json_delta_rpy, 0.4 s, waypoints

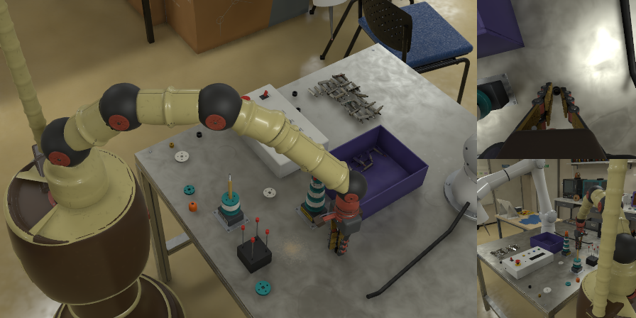R 677 -365 26, 0 0 -100, 0 -100 0, 18. Base. Camera 39 -1154 1498, 25 62 -74, 92 -39 -1

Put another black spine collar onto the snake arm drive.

{"arm": {"position": {"x": -1.6, "y": 1.5, "z": 21.7}, "rotation": {"roll": 0.0, "pitch": 0.1, "yaw": 0.0}, "grip": 0.10}}
